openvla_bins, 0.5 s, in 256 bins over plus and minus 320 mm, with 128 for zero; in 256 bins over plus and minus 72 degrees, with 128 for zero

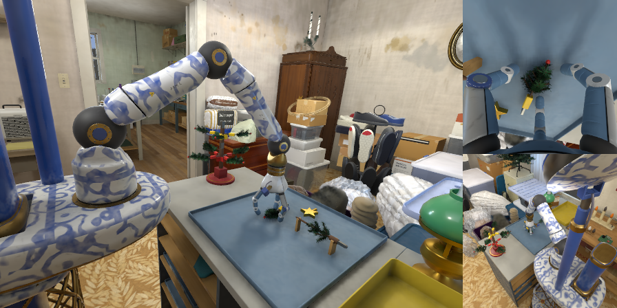R 144 208 812, -4 96 29, -51 -27 82, 76, tips 0 -46 147, 40 23 146, -40 23 146. Base. Camera 456, 5 -95 -29

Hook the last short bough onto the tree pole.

128 128 128 128 128 128 120 128 130 128 126 127 128 130 127 128 128 128 128
